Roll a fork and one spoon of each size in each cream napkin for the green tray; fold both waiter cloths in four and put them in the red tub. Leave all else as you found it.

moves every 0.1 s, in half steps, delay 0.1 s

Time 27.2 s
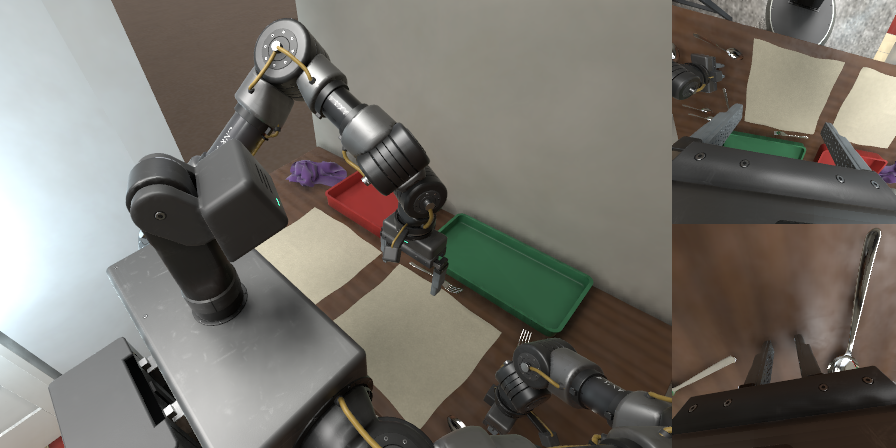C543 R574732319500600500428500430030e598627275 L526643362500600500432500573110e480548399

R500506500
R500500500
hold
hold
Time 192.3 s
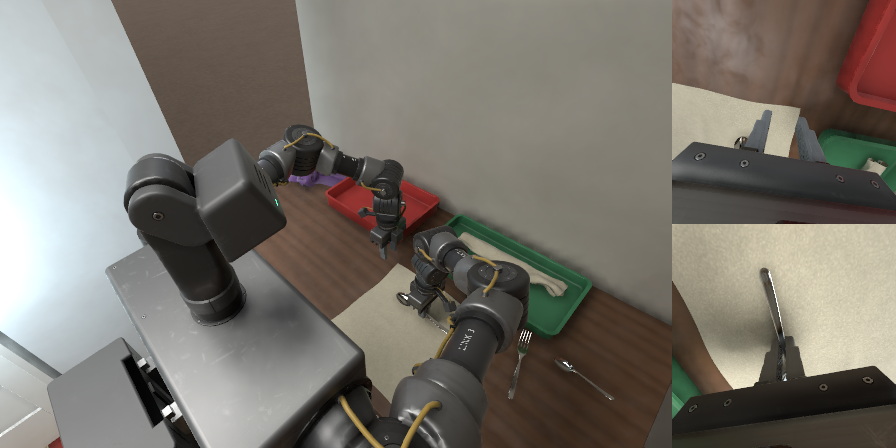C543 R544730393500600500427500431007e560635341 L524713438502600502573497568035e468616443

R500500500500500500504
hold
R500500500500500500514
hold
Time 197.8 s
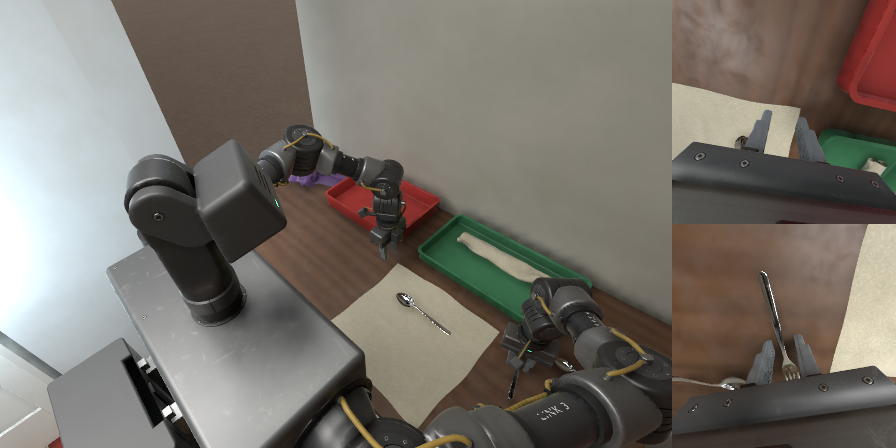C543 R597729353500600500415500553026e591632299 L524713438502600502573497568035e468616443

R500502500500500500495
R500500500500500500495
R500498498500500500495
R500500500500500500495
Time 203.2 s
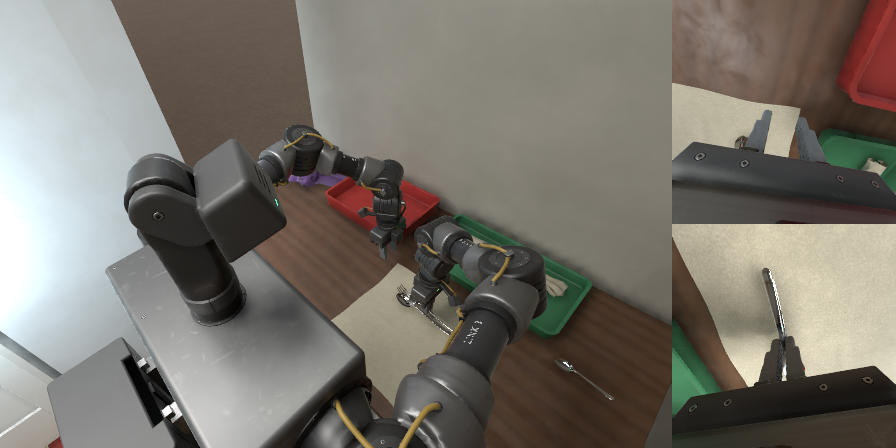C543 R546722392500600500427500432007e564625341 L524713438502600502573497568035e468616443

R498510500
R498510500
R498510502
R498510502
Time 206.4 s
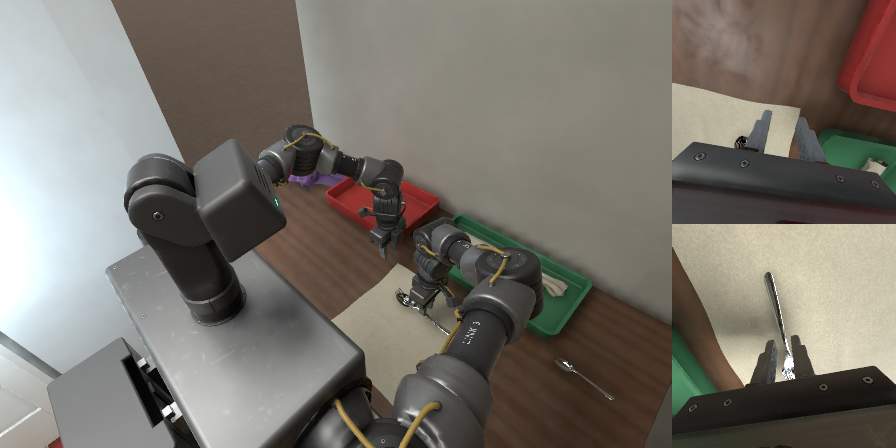C543 R545722392500600500427500431021e563626341 L524713438502600502573497568035e468616443

R527470484
R554482468500502498500e541474465
R579490456502502498500
R592496447502502498500
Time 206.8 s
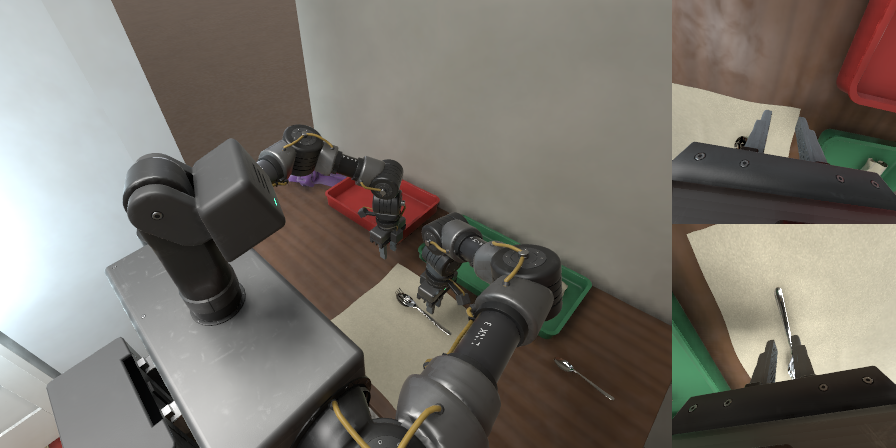C543 R550718390500600500427500431021e568622338 L523713439502600502573497568035e468616443

R598500444502502498503
R598500444502500498500
R598500443502500498500
R598498443502500498500
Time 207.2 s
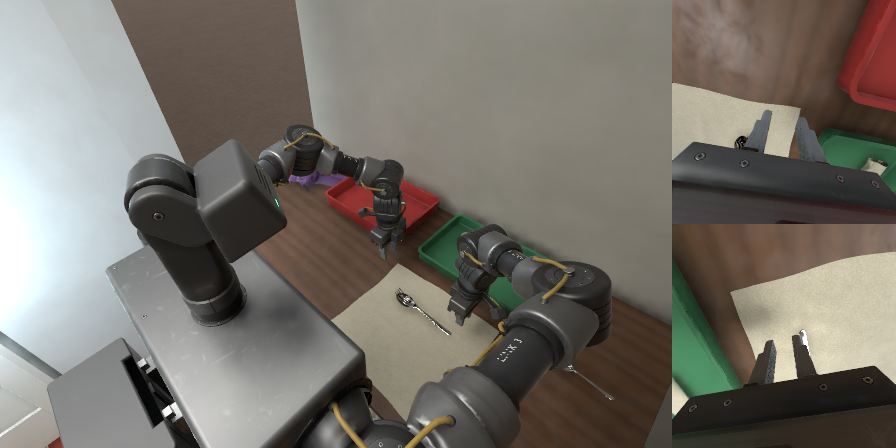C543 R570717379502600502427503432024e579619326 L524713438502600502573497568035e468616443

R598500443504502496500
R600500444e537486435
R598500443e532484441
R598498444502502498503
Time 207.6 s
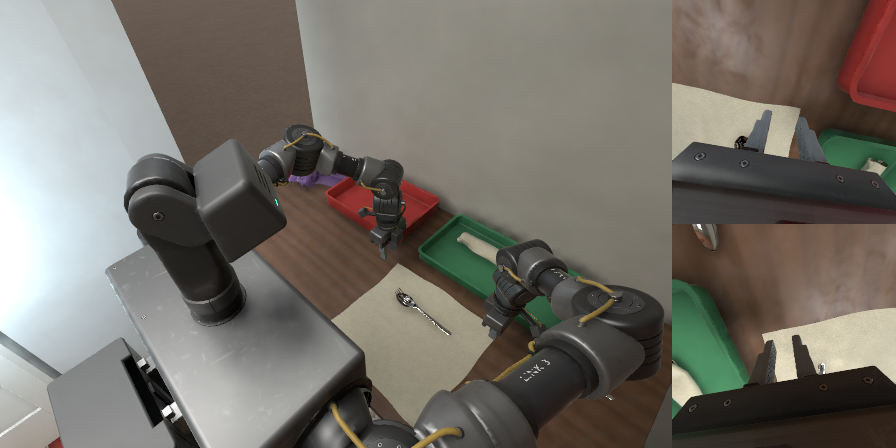C543 R586717369504600503426505433024e587618314 L524713438502600502573497568035e468616443

R598500444
R600500442504502496500
R598500444
R598498443
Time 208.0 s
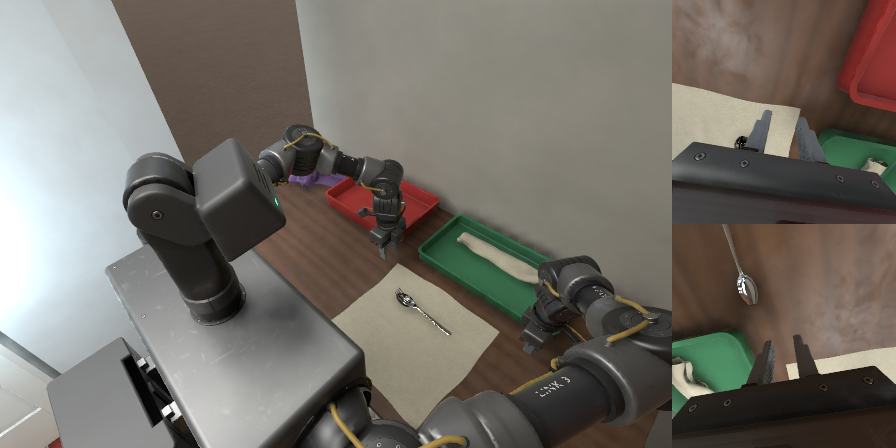C543 R607717357505600505426507434027e592616304 L524713438502600502573497568035e468616443

R596500445502502498500
R596500445502502496500
R581506454
R562514467502500498500
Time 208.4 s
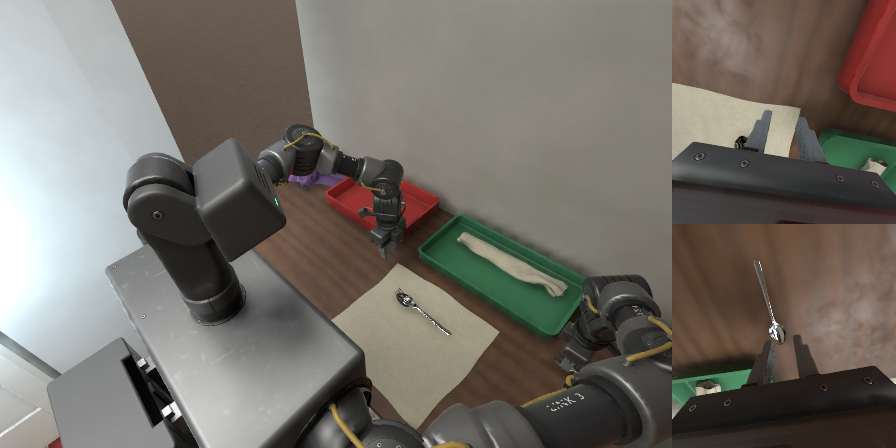C543 R625717347507600506425509434027e595617296 L524713438502600502573497568035e468616443

R537524481
R519530493
R508530497
R504524502
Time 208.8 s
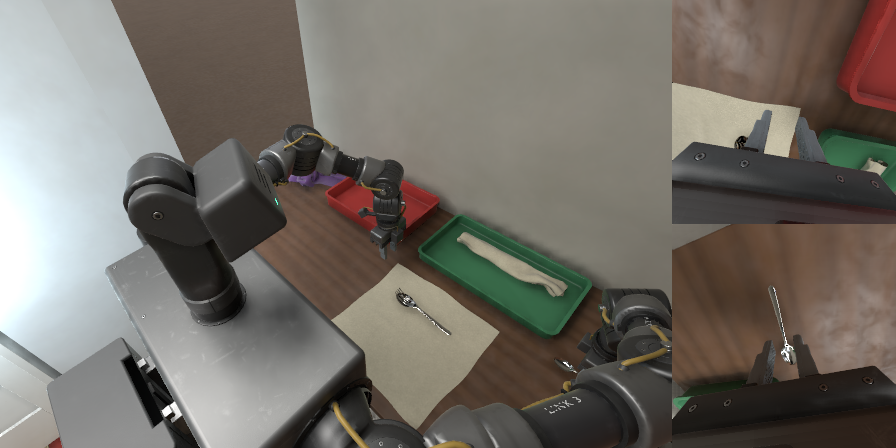C543 R632722343507600507425510434027e595621295 L524713438502600502573497568035e468616443

R502516500
R502508500
hold
hold
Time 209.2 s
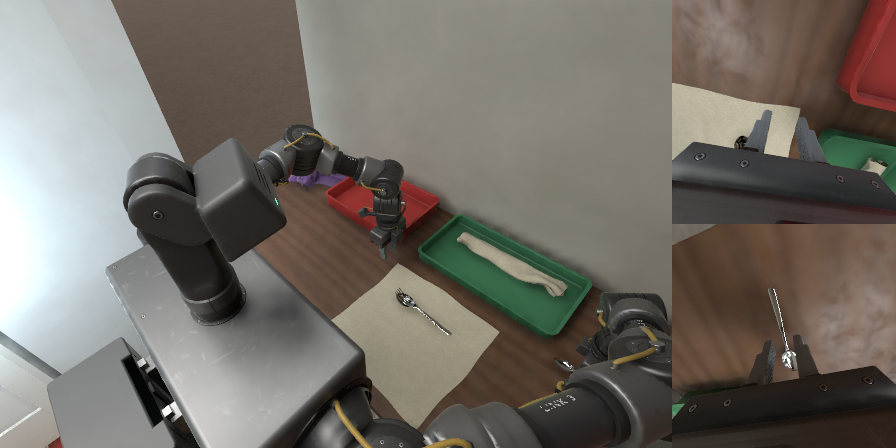C543 R632725344507600507425510434027e594623297 L524713438502600502573497568035e468616443

hold
R498504500
R500512500
R500520500498500500500
R500524502498500502495
R500524502496500502500
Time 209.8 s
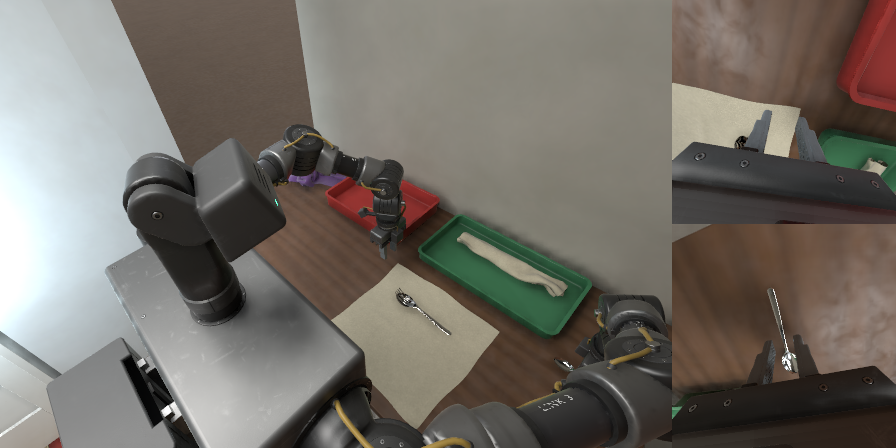C543 R632726343507600507425510434027e593625298 L524713438502600502573497568035e468616443

R502520500
R500514500
R500508498500500500495
R500502500
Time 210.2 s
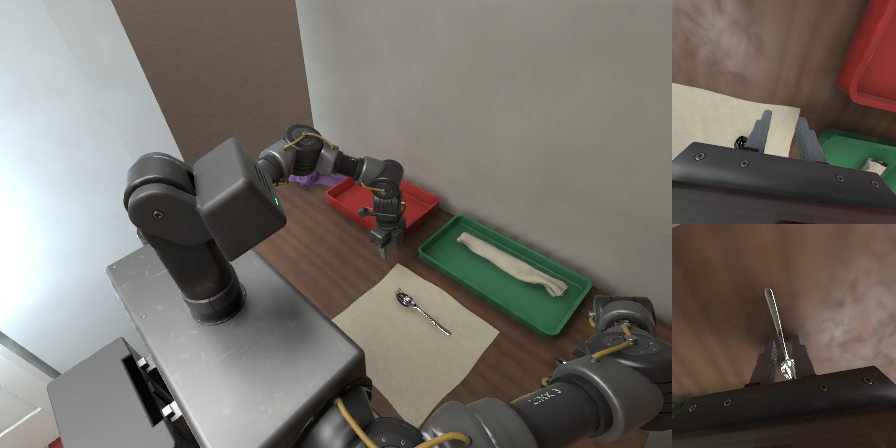C543 R632730344506600505425508434022e591629302 L524713438502600502573497568035e468616443

R500500500500500500495
hold
R500500500500500500497
hold
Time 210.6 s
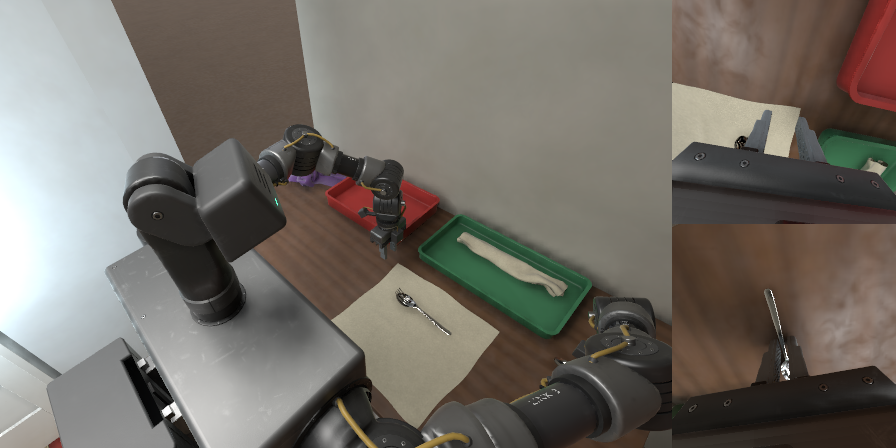C543 R632731344506600505425508434012e591629302 L524713438502600502573497568035e468616443

R500500500500500500497
hold
hold
R498492500
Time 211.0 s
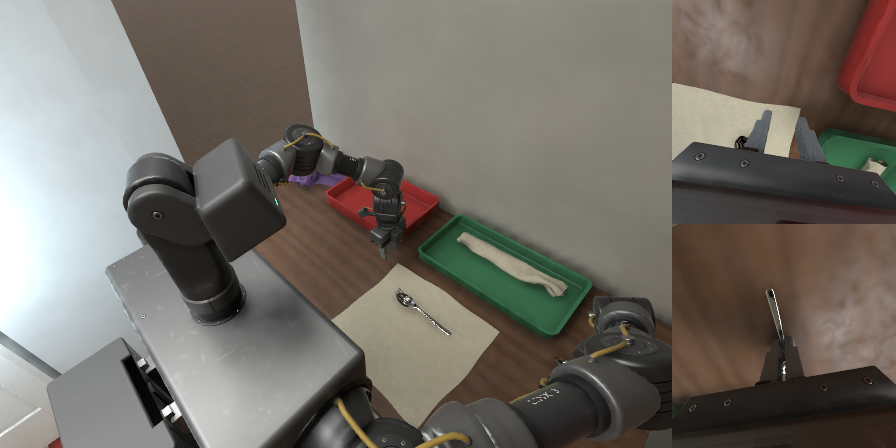C543 R632731344506600505425508434005e591629302 L524713438502600502573497568035e468616443

R496484500
R496470500e511468489
R496462500
R492454501
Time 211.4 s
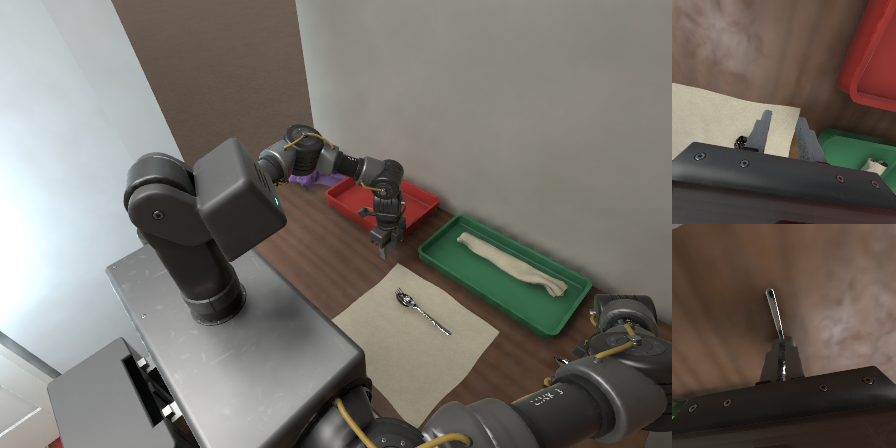C543 R632729344506600505425508434005e592627301 L524713438502600502573497568035e468616443

R486454505
R471458514
R452470524498498502500
R429482539
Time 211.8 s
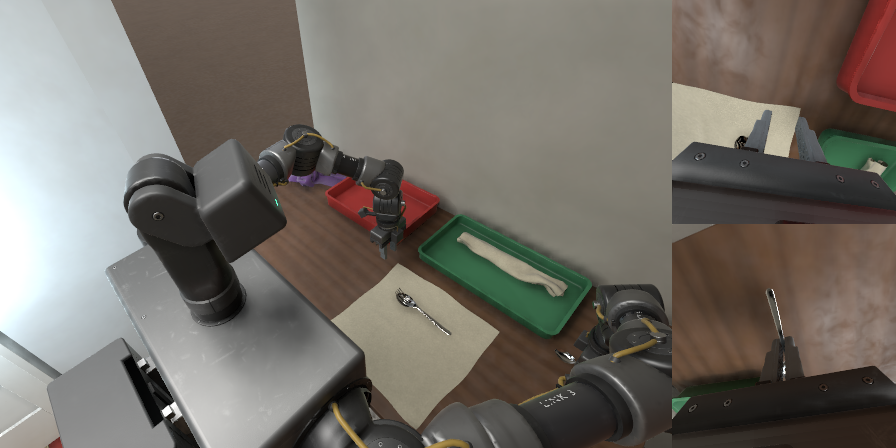C543 R629720345506600505425508434005e594619298 L524713438502600502573497568035e468616443

R411490549
R402494557
R400496556500500502500e488492533
R402498556
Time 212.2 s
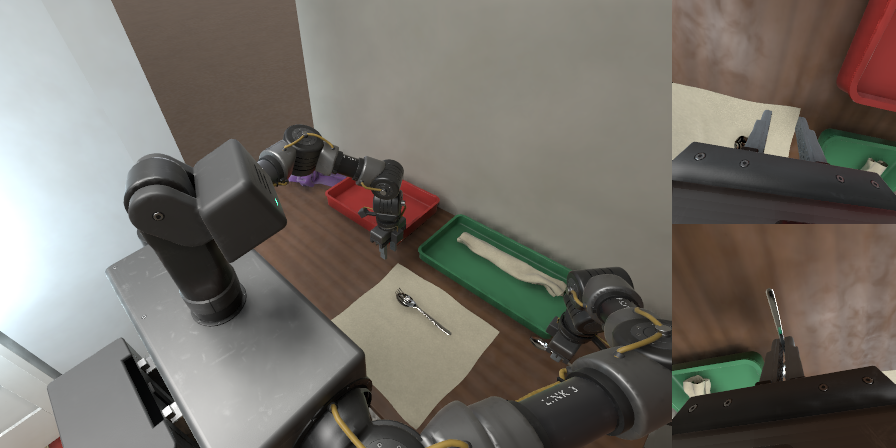C543 R614718353506600504426507433005e593617300 L524713438502600502573497568035e468616443

R402496556498498502500
R400496556498498502500
R398496558
R400498556
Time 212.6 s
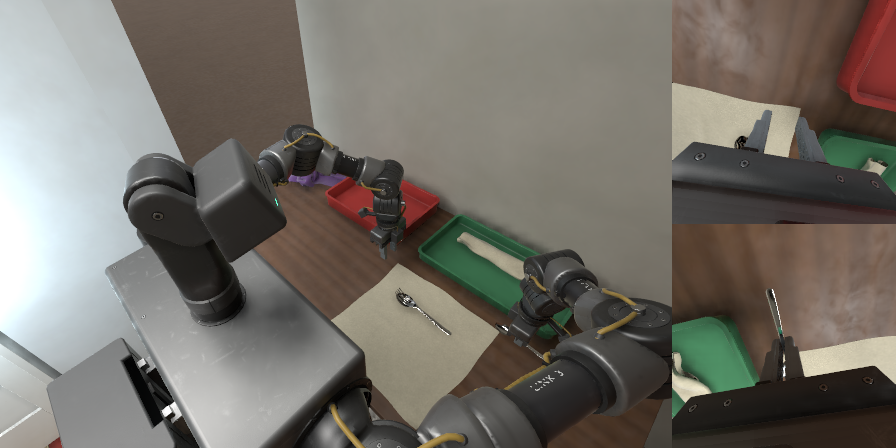C543 R596717364505600504426506433005e590617308 L524713438502600502573497568035e468616443

R402496556500498502500
R402496556
R400496558498498502500e455502568
R400498556e449504572
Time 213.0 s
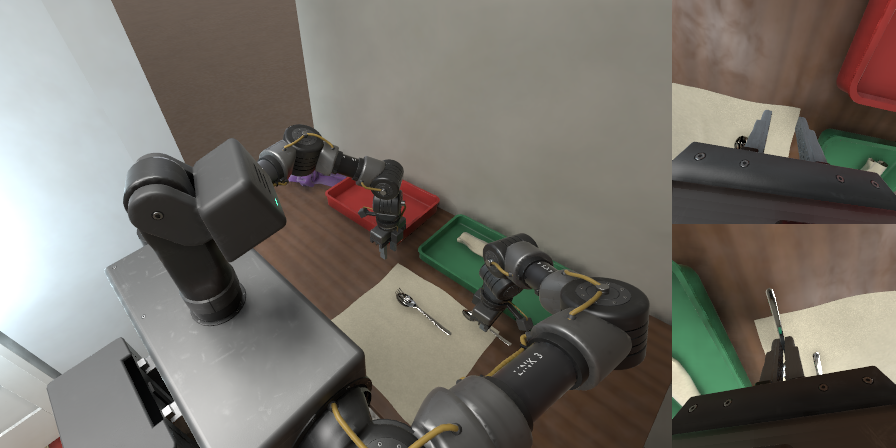C543 R580716373504600504427505432005e584618319 L524713438502600502573497568035e468616443

R400496556e447504568
R402496556e445506564
R404498553500498502500e441506565
R415502548
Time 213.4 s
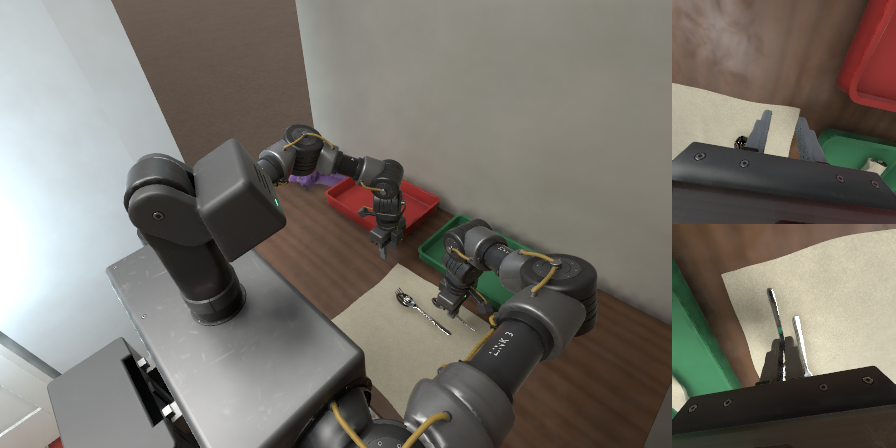C543 R561716384503600503427504432005e575619332 L524713439502600502573497568035e468616443

R433506539
R456514527
R473520518
R485524511
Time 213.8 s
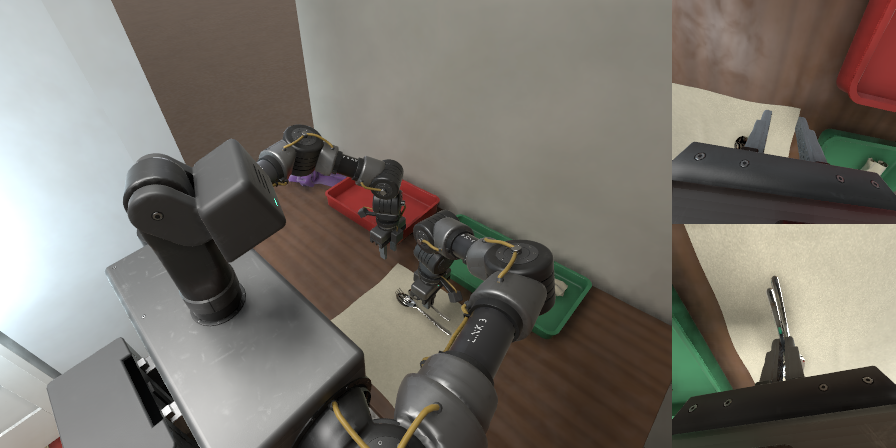C543 R546717393502600503427504431005e565621341 L523713439502600502573497568035e468616443

R489524509
R492518507
R494514504
hold
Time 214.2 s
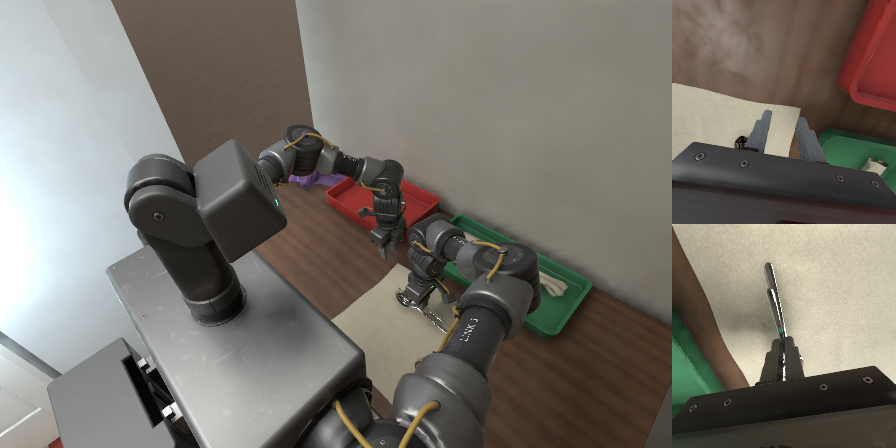C543 R543721395502600503427503431005e562625343 L524713438502600502573497568035e468616443

hold
hold
R500500500
R500502500
R498506500
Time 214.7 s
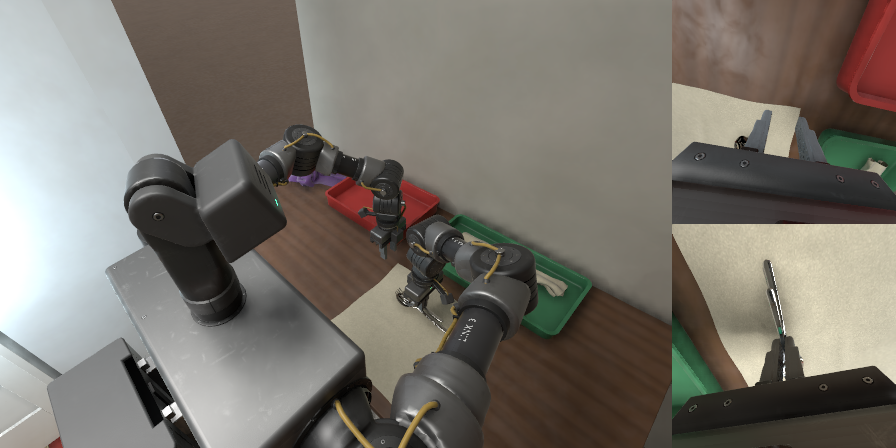C543 R543722395502600503427504431005e561625343 L524713438502600502573497568035e468616443

R500508500
R500510500
R502512500
R500512500
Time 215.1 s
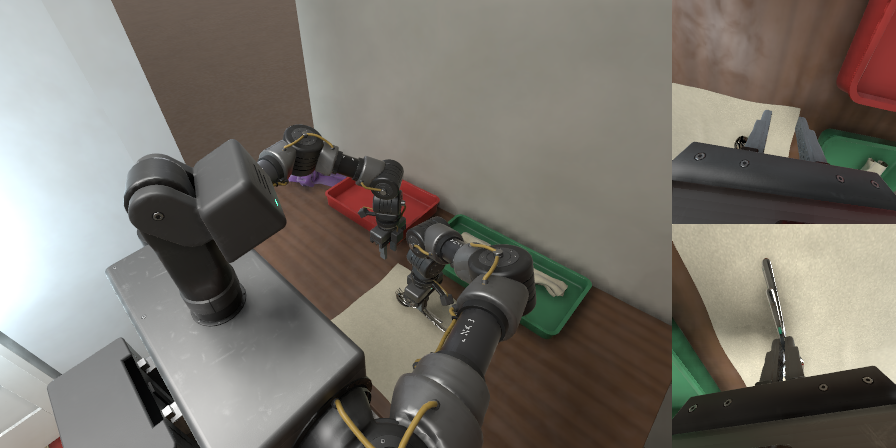C543 R543724395502600503427504431005e561626343 L524713438502600502573497568035e468616443

R500510500
R500508500
hold
hold
